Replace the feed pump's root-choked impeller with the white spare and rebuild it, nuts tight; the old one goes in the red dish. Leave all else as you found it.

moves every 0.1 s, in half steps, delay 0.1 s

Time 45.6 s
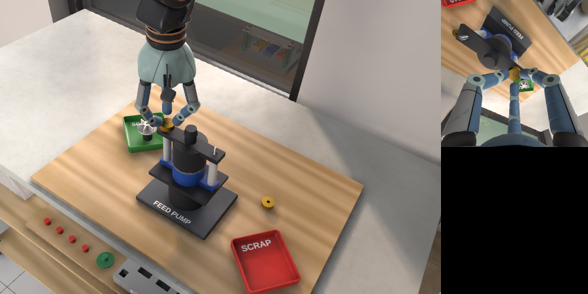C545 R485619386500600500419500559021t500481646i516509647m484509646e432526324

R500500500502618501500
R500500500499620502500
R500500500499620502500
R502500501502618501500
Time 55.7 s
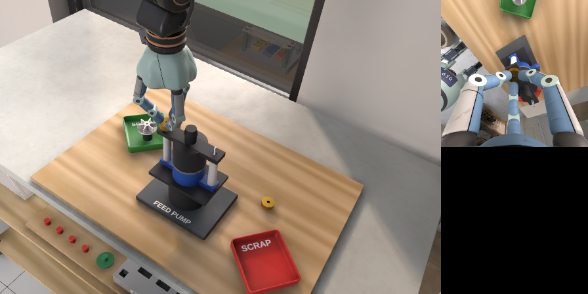C545 R485621386500600500598500520014t500486645i513508646m485506645e432526324

R498508499498380499500
R498508499497380500500
R498508499497380500500
R500508497500382500500
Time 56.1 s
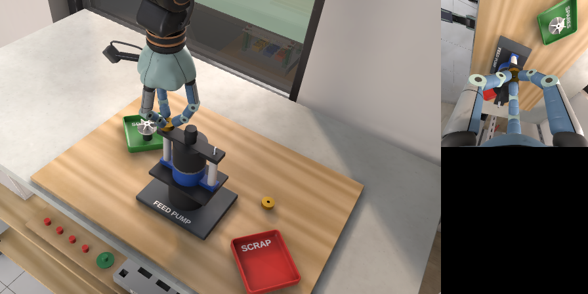C545 R485621386500600500544500590014t500486645i513508645m486506645e432526324

R500508497500380500500
R501508498498380499500
R501508498498380499500
R501508498498380499500
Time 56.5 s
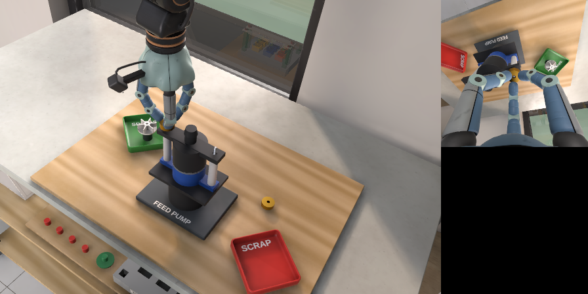C545 R485621386500600501458499591014t500486645i513508645m486506645e432526324

R501508498498380499500
R501506498498380499500
R503506500498382499500
R503508500498380499500
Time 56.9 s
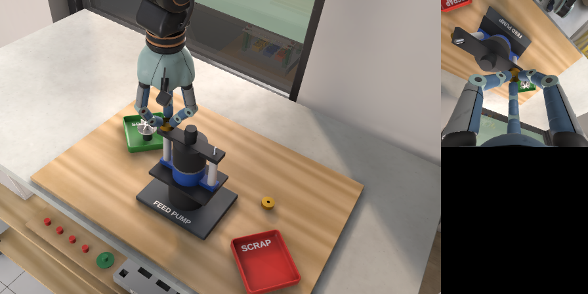C545 R485621386500600500401500513014t500486645i513508645m485506645e432526324

R503508500498380499500
R503508500498388499500
R502508501498430499500
R502508501500474500500
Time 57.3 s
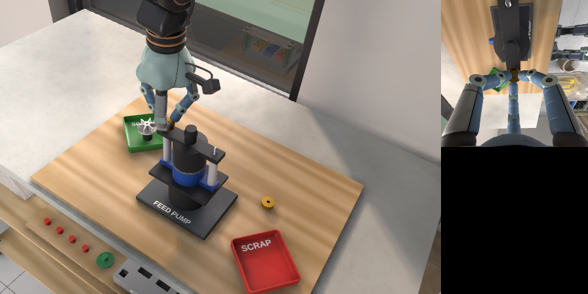C545 R485621385500600500417500445014t500486645i513508645m485506645e432526324

hold
hold
R502498501
R502488501500508500500t500502499i494496497m507498497
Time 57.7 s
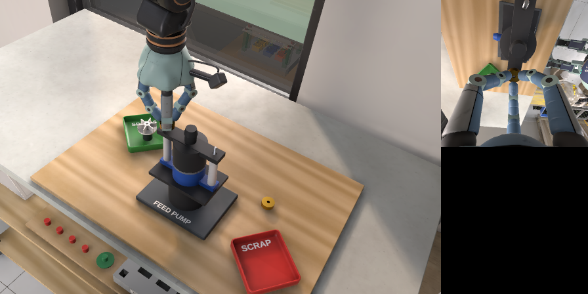C545 R485620385499600500419499441014t500486645i513508646m486506646e432526324

R502488501501550498500t500498501i500499500m502502500
R502492501501594498500t500494502i504502501m497503501
R500498500500614500500i507504503m493505503
R500500500499616502500m495503502
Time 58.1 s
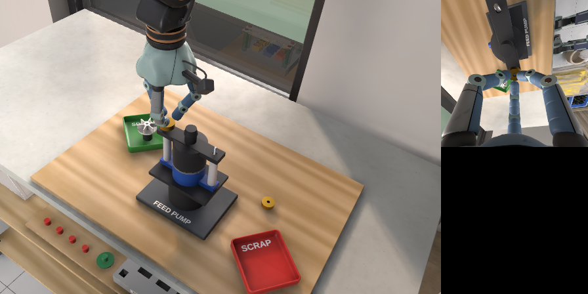C545 R485619386500600500400500507019t500482646i515509646m485509646e432526324

R500500500502618501500
R500500500502620501500
R500500500500618500500
R500500500499618502500
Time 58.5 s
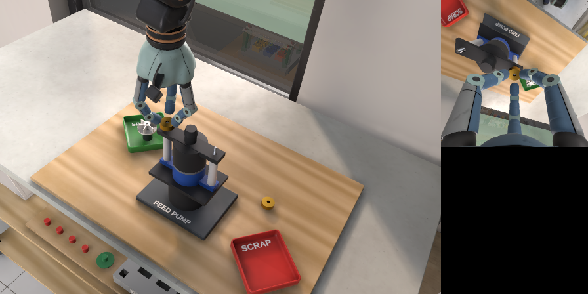C545 R485619386500600500434500575021t500481646i516509646m484509647e432526324

R500500500502618501500
R500500500502620501500
R500500500502618501500
R500500500500618500500
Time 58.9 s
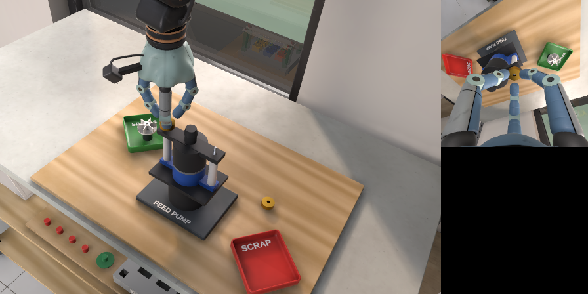C545 R485619386500600500529500596021t500481646i516509646m484509647e432526324

R500500500499620502500
R500500500502620501500
R500500500502618501500
R500500500502618501500
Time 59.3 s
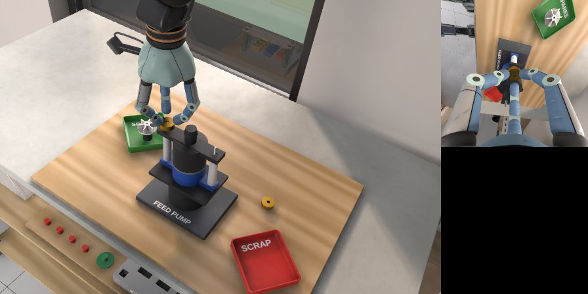C545 R485619386500600500588500547021t500481646i516509646m484509647e432526324

R500500500500620500500
R500500500500618500500
R500500500502618501500
R500500500502620501500
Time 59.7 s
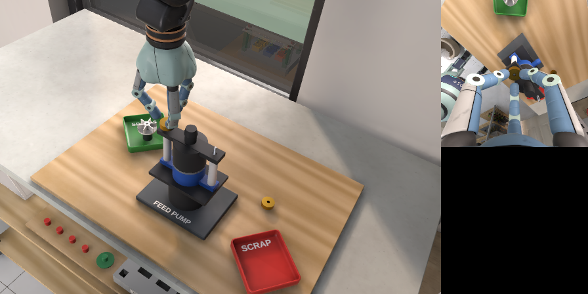C545 R485619386500600500587500450021t500481646i516509646m484509647e432526324

R500500500500618500500
R500500500500618500500
R500500500502618501500
R500500500502618501500
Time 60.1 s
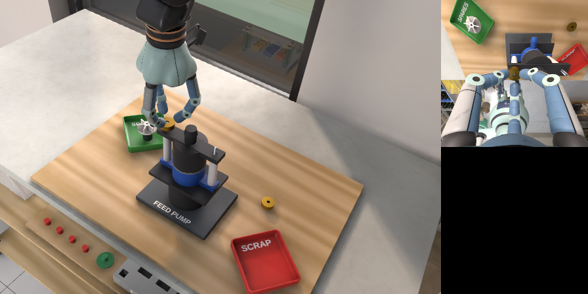C545 R485619386500600500526500403021t500481646i516509646m484509647e432526324

R500500500500618500500
R500500500500610500500
R500500500500568500500
R500500500500524500500
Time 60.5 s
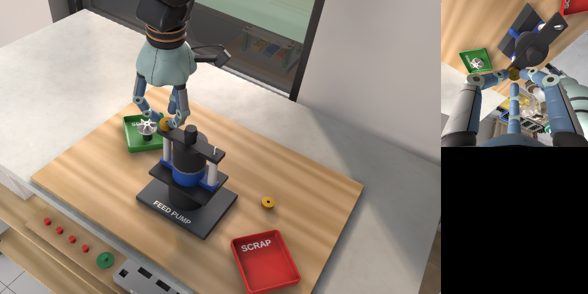C545 R485619386500600500454500411021t500481646i516509646m484509647e432526324

hold
hold
R500510500m501500500
R500520500500492500500t500503499i496497498m505497498
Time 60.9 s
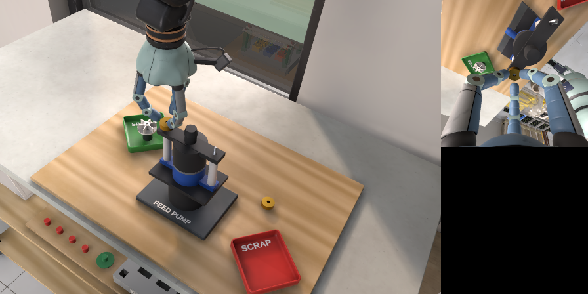C545 R485620386500600500453500412021t500481646i516509646m484509647e432526324

R500514500500450500500t500502500i499499500m502499500
R500504500500406500500t500502499i496498498m504498498
R500506500500386500500t500504498i494496497m507498497
R500504500498380499500i494495497
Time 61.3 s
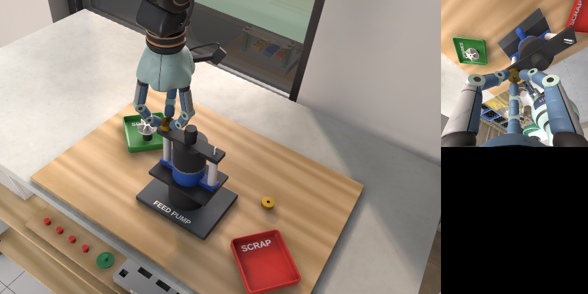C545 R485621386500600500509500400018t500483645i514509646m485507646e432526324

R500504500498378499500t500503499i495496498m506498498
R502506501500380500500i495496498m506498498
R502506501500380500500t500502499i494495497
R499506502498380499500t500503499i493495497m508497497
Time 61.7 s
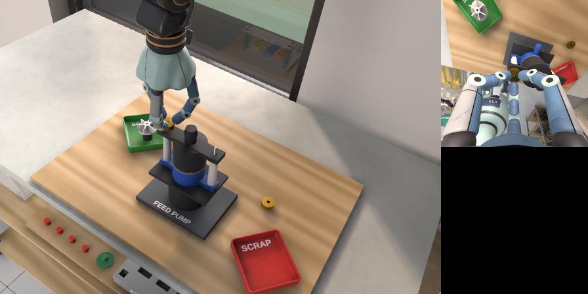C545 R485621385500600500583500445014t500485644i513509645m486506645e432526324

R499506502498380499500t500504499i492494496m509497496
R499506502499380502500
R500506500499380502500
R500506500500382500500m509496496
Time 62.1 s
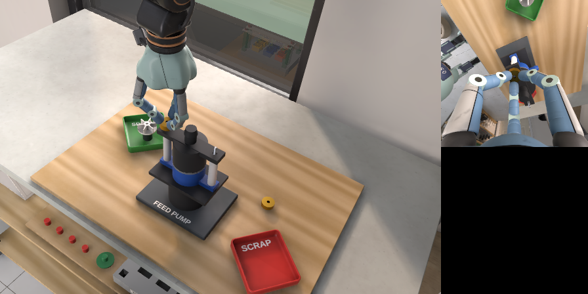C545 R485621386500600500591500541014t500486644i513509645m486507645e432526324

R497506500498380499500
R497506500498380499500
R500506500498380499500
R498506499500378500500
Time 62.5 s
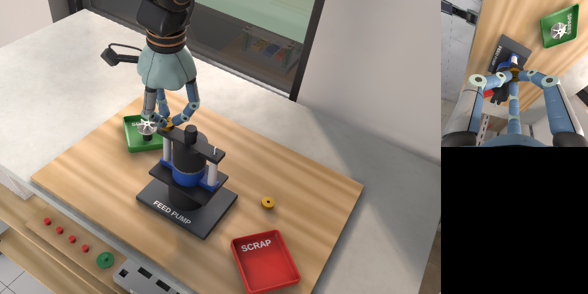C545 R485620386500600500534500594014t500486645i513509645m486507645e432526324

R498506499500380500500
R498506499498380499500
R498506499498382499500
R500506500498380499500
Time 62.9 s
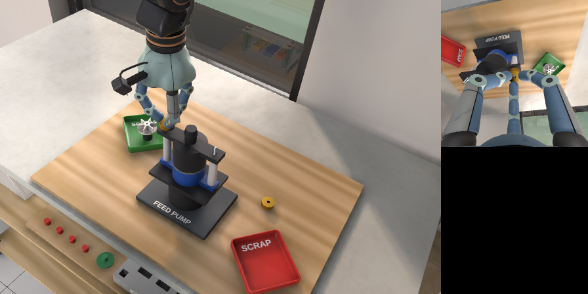C545 R485620386500600501448500586014t500486645i513509645m486506646e432526324

R501506498498380499500
R501506498498382499500
R501506498498380499500
R501506498498380499500
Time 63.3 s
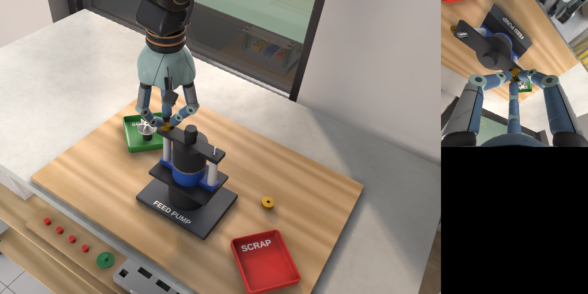C545 R485620386500600500401500513014t500486645i513509645m486506645e432526324

R501506498498380499500
R501506498498388499500
R503506500500430500500
R503506500500474500500
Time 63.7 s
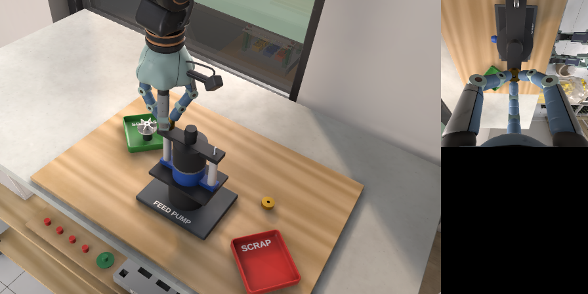C545 R485620386500600500418500443014t500486645i513509645m486506645e432526324

hold
hold
R503496500t500503498i493495496m508497496
R503488500500506500500t500499500i497497498m504500498
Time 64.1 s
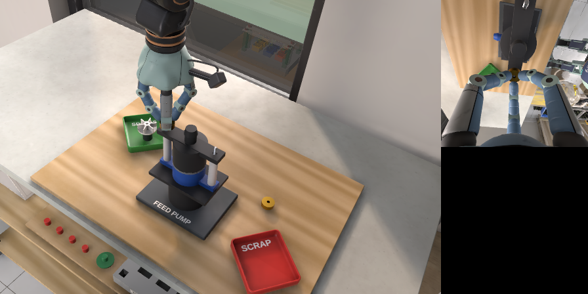C545 R485620385500600500419500441014t500486645i513508645m486507646e432526324

R502488501500546500500t500496501i502500500m499502500
R500492500500588500500t500494503i505502502m496503502
R500498500500606500500
R500500500502610501500t500498501
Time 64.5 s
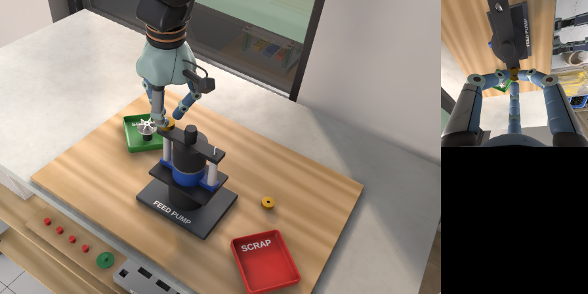C545 R485619386500600500400500502021t500481647i516509646m484509647e432526324

R500500500502610501500m499501500
R500500500500610500500
R500500500499612502500
R500500500502610501500
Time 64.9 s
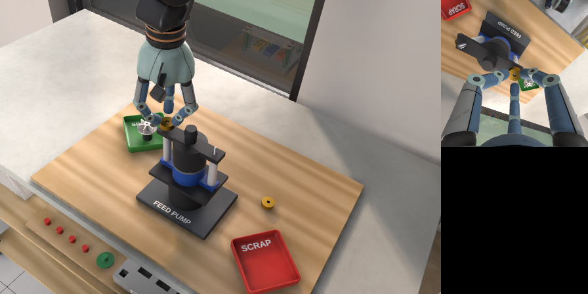C545 R485619386500600500427500569022t500481647i517509647m484510646e432526324

R500500500502610501500
R500500500502610501500
R500500500500610500500
R500500500499610502500
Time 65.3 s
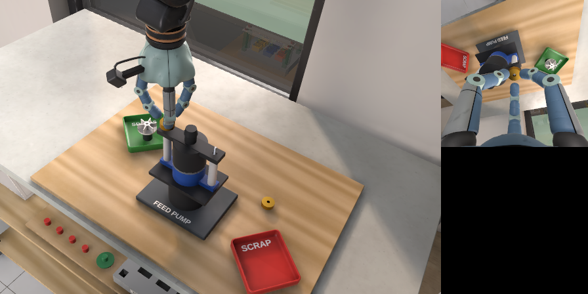C545 R485619385500600500512500599022t500481647i517509647m484510646e432526323

R500500500500612503500
R500500500502612501500
R500500500500610500500
R500500500500602500500
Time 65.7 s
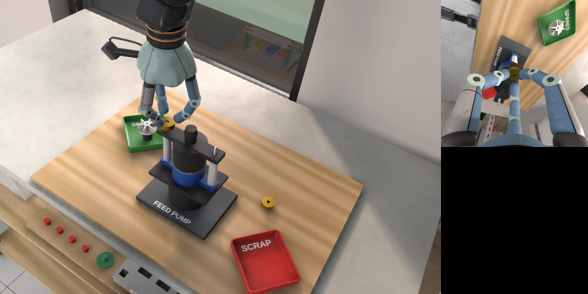C545 R485619386500600500576500565022t500481647i517509647m484510646e432526324

R500500500500564500500
hold
R500500500
hold
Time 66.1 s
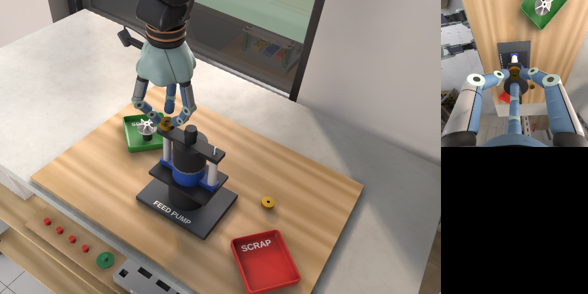C545 R485619386500600500591500541022t500481647i517509647m484510646e432526324

R500502500t500501500i499500500m500499500
R500510500t500504499i495497498m505497498
R500518500500492500500t500501500i499500500m500499500
R502514501500454500500t500503499i496498498m504498498
R500508500500412500500t500506498i493496497m507496497
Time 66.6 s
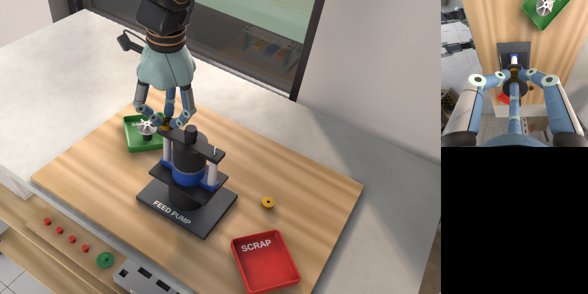C545 R485620386500600500579500562016t500484646i513508645m485507645e432526324

R500508500500394500500t500508496i491494495m510496495
R500506500498388499500t500507497i491494496m510496496
R500506500498388499500
R501506498498388499500
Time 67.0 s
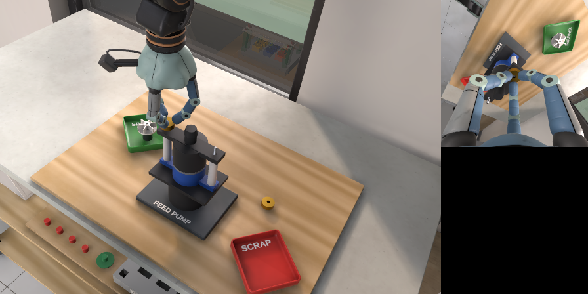C545 R485620386500600501518499598013t500486645i513508645m486506645e432526324

R501508498497388500500
R501508498497390500500
R501508498498388499500
R501508498498388499500
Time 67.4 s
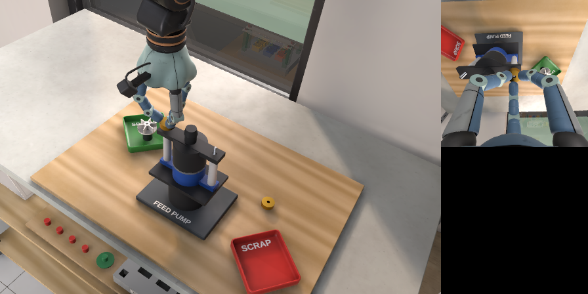C545 R485620386500600500439500579013t500486645i513508645m486506645e432526324

R501508498498388499500
R501508498498388499500t500504498i493495496m508497496
R501508498498388499500
R501508498498388499500i493495497m508498497
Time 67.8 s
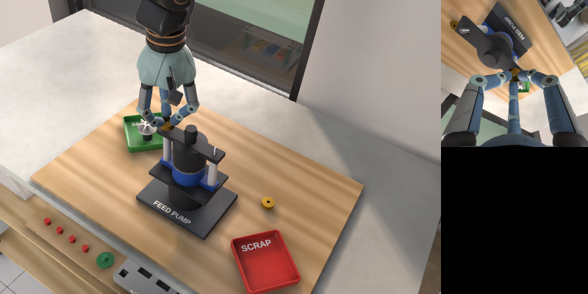C545 R485620386500600500400500508013t500486645i513508645m486506645e432526324

R503508500498388499500i492494496m509497496
R503508500498396499500
R503508500500434500500t500505498i491494496
R500508500500476500500
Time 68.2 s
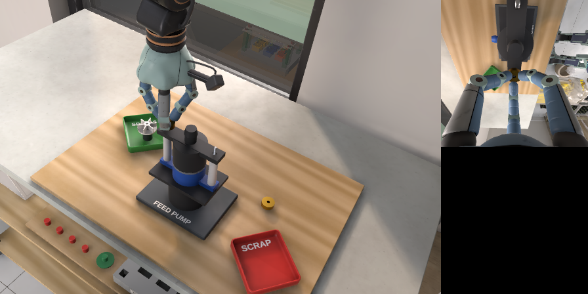C545 R485620386500600500418500442013t500486645i513508645m486506645e432526324

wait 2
Rt500503498i493495497m508498497
Rt500498500i499499499m502501499
Rt500492501i506503501m495505501
Rt500490502i508504502m493507502
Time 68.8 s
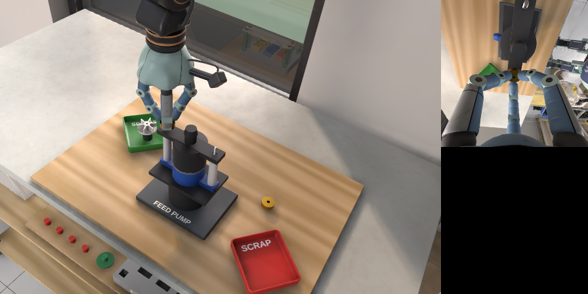C545 R485620385500600500419500441014t500485645i513508645m486506645e432526324

R502506501t500489502i509505502m492508502
Rt500489502i508504502m495504501
Rt500496500i503501500
Rt500501500
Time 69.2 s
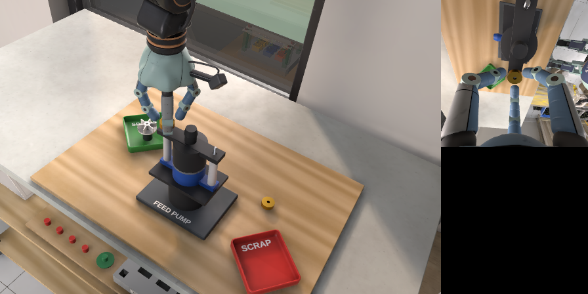C545 R485621386500600500419500441035t500473647i522513647m479513646e433526324

R500504500t500502500i499499500m500499500
R500508500
R500510500i499500500
hold
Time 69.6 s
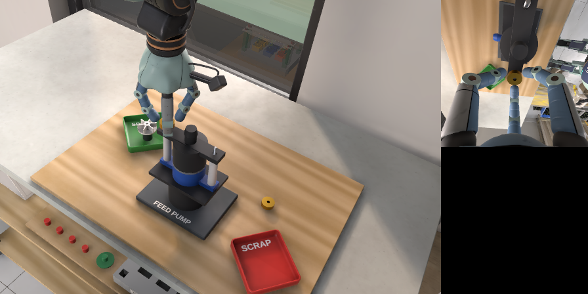C545 R485622386500600500419500441033t500475647i521512647m479512646e433527325

hold
hold
Rt500505500i496498500m504498500
hold
Rt500505500i496497500m504498500
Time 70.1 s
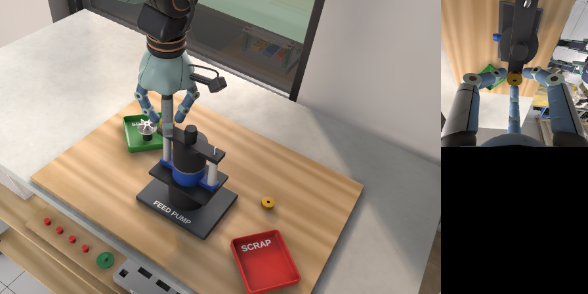C545 R485623386500600500419500441026t500479647i518511647m481510647e433527325

Rt500505500i496497500m504498500
Rt500501500i499499500m501500500
Rt500504498i495497497m505497497
Rt500507496i491495495m509495495
Rt500509496i488494494m511494494
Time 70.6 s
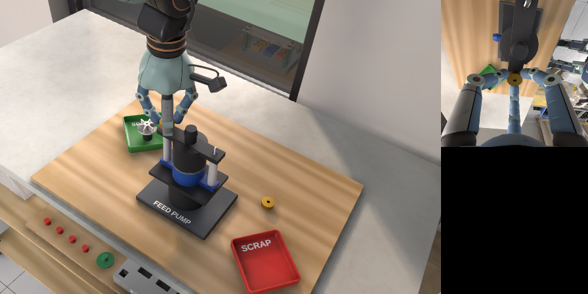C545 R485623386500600500419500441023t500481646i517510646m483510646e433527325

R500498500500498500500i489494495m510494495
R500492500
R500490500500498500500
hold
